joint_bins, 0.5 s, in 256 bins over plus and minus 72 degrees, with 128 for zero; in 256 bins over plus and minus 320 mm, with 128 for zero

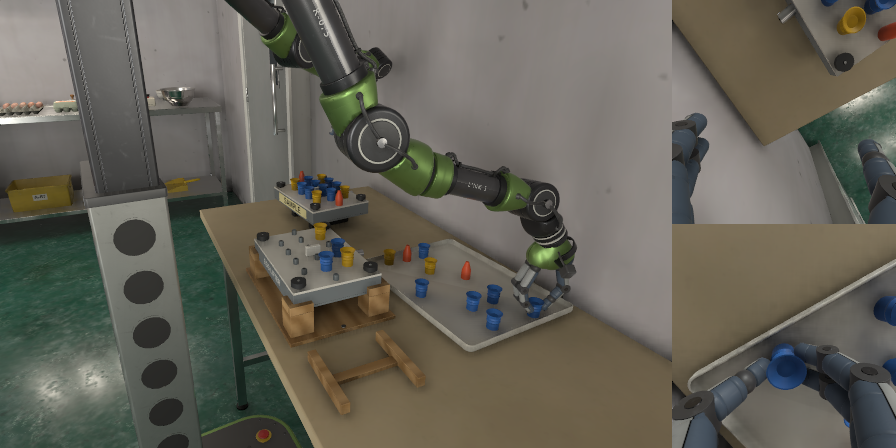R joints 16 19 54 -9 -39 -166, 593 -372 33, -7 3 -100, -90 42 8, 20, tips 0 -19 145, 12 17 147, -12 18 146. L joints 16 48 40 -35 -110 -62, 648 449 240, 0 1 -100, -77 64 1, 126, tips 0 75 145, 12 -74 147, -12 -74 147. Torso joints 843. Base. Camera -156 -851 535, 45 80 -38, 87 -49 1

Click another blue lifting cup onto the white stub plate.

127 118 166 126 99 133 27 128 128 127 128 127 127 128 126 128 128 128 128 128 128 128 255 128 128 128 128 128 128 128 128 128 128 128 128 128
